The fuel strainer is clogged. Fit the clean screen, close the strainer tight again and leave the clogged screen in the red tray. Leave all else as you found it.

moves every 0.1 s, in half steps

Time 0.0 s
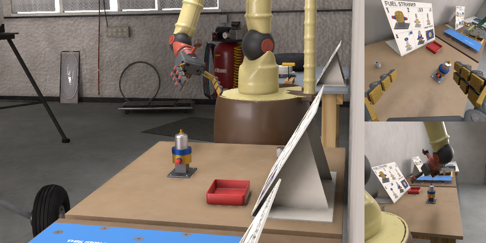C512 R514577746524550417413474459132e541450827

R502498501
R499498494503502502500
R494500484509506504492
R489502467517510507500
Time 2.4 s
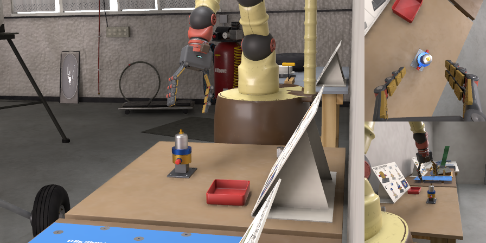C512 R501583709481592465407472475099e550447801

hold
hold
hold
R498494506
R498492506
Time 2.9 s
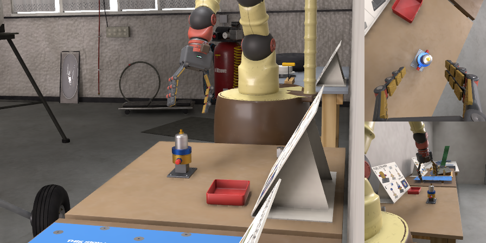C512 R501583709481592465407472475099e550446801

hold
R499496504
hold
hold
R497506498504500498500
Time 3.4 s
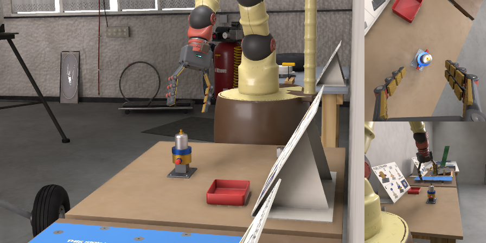C512 R501582709481592465407472475099e550446802

R493516493511502495493
R489532485520502489500
R485544480525500486486
R483552476528500485500
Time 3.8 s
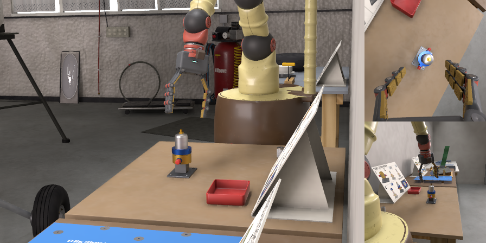C512 R499588706487596476406481473099e545452793

R483554476529500484479
R485556477528500485500
R485558480525500486500
R489560485517500490500
